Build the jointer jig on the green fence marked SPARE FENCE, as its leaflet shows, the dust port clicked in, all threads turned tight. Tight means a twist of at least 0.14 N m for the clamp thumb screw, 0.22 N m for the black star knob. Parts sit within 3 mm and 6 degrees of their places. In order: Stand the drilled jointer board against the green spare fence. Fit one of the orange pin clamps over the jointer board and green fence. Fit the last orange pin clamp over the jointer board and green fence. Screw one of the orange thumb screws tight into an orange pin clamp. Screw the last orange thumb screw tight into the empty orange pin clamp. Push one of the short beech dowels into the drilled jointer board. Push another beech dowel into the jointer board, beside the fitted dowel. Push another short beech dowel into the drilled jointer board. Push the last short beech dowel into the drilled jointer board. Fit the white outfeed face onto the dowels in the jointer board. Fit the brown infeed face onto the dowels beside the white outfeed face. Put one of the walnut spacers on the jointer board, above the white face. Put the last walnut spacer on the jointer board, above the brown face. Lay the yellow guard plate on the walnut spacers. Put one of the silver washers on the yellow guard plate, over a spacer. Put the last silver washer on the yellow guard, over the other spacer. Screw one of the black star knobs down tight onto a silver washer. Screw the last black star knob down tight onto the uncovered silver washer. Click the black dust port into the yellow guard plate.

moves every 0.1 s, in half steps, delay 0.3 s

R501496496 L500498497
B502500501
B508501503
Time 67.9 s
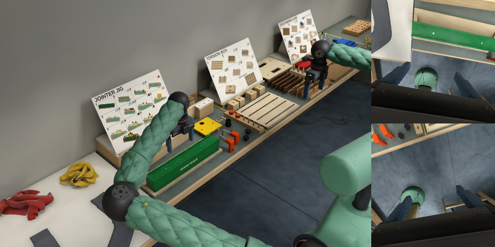C535 R645725630500600500575500566110e752681561 L489748565500600500575500566110e448707446

B516502505
B522503507
L494502500 B526504509
B529504510
B528504510
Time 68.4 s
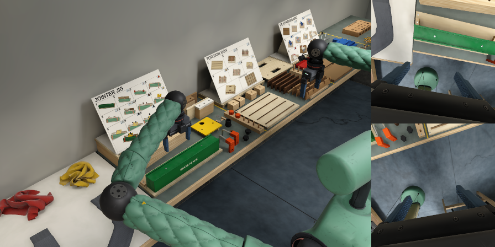C535 R638725634500600500575500567110e744681567 L483748568500600500574500567110e443708448

B525503509
R506494492 B520502507
B512502505
hold
hold
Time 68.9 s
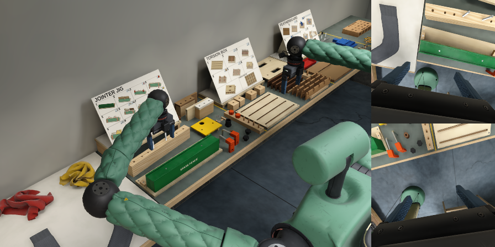C535 R620725644500600500572500569110e730682580 L467748572500600500572500569110e432707451

hold
hold
hold
hold
hold
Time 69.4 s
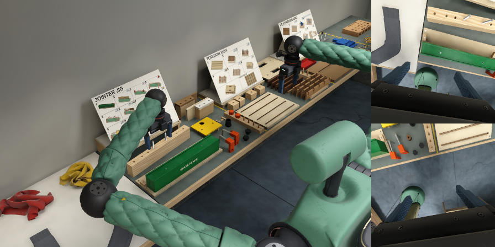C535 R618725644500600500572500570110e728682581 L466747571500600500572500569110e430707450

hold
R503496494 L501496496
hold
hold
hold
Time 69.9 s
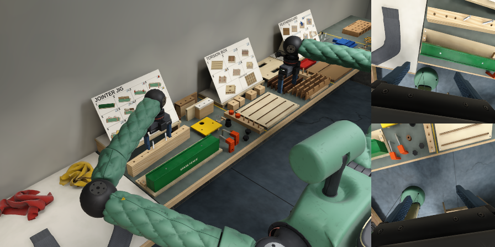C535 R618725644500600500572500569110e728682581 L466748572500600500572500570110e431707451

hold
hold
R500494494
R500492492
hold
hold
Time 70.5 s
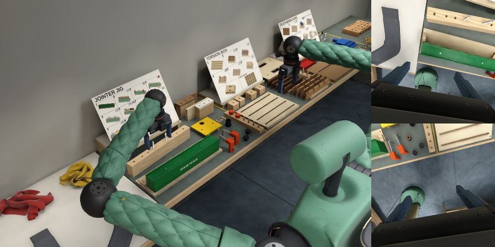C535 R618726644500600500572500569110e728681581 L466748572500600500572500569110e431707451

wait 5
R503496497
R504496496
R506496497500502500500
R507496496
R508496497500502500500
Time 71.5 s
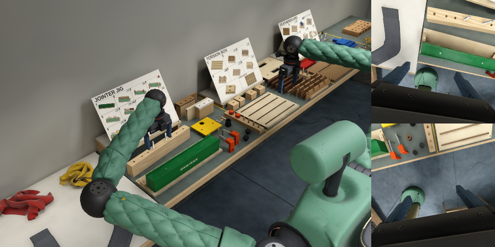C535 R618725644500600500572500569110e728682581 L466748572500600500572500569110e431707451

R511496497501504501500
R513496499500504503500e496496501
R514496497499504501500
R514496497500506500500
R514498497501506501500
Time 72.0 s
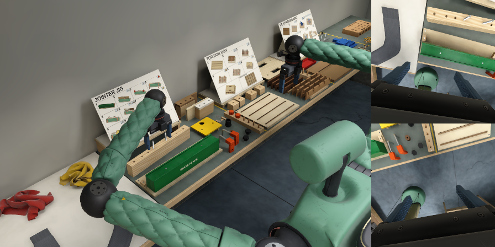C535 R620725644499600500574500568110e730684580 L466748572500600500572500569110e431707451

R517496497500506503500
R518498499500506503500e503504500
R518498499500506503500e501502499
R520498497500506503500e503506500
R520500497500506503500
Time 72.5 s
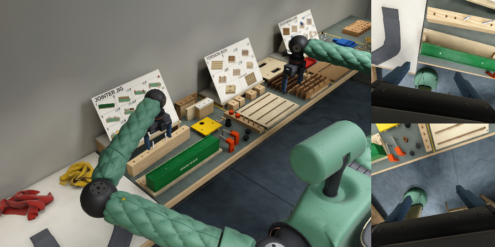C535 R624725645497600500577502564110e734687579 L466748572500600500572500569110e431707451

R518500499500508503500
R518502499497508503500
R518502499497508503500
R518502496500508503500
R517502494500508503500
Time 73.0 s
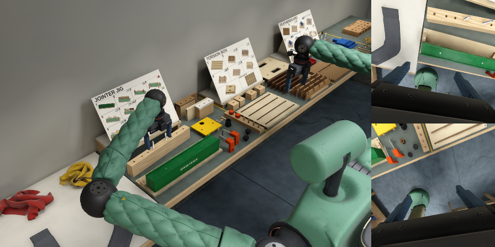C535 R629726645494600500581505559110e737693577 L466748572500600500572500569110e431707451

R516502496499508504500e503526506
R514504497499506504500e500534511
R511506497499506504500e499536513
R510506496497508503500e497534514
R507506496497508503500e497542517
